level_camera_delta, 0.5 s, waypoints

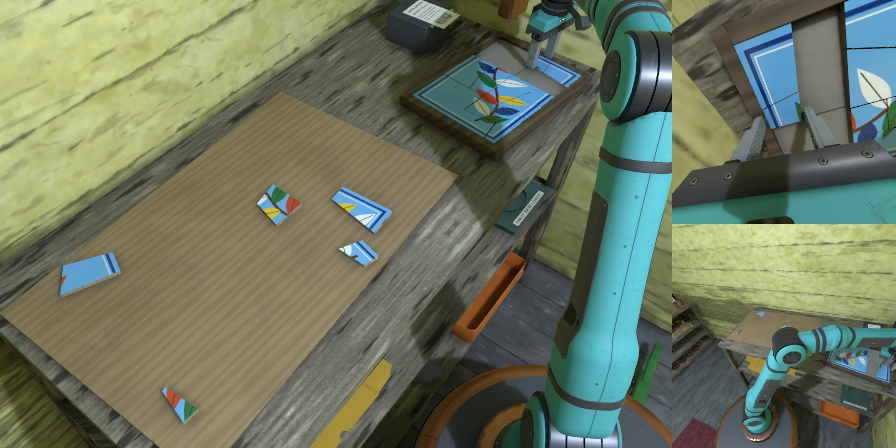R 474 818 1209, 0 100 0, -77 0 -64, 54. Camera 856, 0 76 65, 100 0 0

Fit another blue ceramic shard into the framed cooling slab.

R500475499500500500499
